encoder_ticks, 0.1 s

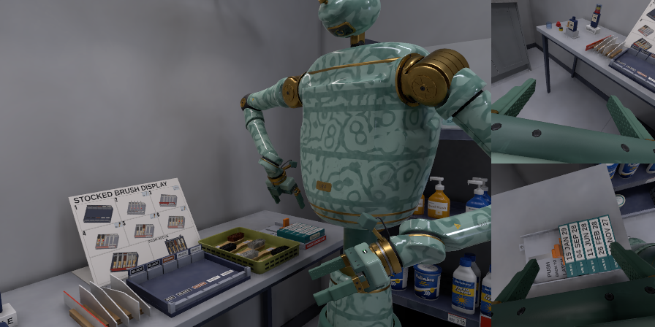R joints -4 89 -73 137 68 -81 70, -29 -393 979, -51 -16 -85, -28 96 -1, 110. L joints -25 38 -9 114 73 -20 138, 368 238 1004, 76 -50 -41, -58 -81 -8, 110. Torso joints 519. Base. Camera 817 759 1338, -49 -86 -14, -87 50 -3
1997,3061,1218,3605,2826,1132,2848,110,1765,2486,1950,3348,2882,1820,3620,110,519,0,0,2048

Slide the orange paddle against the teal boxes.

done
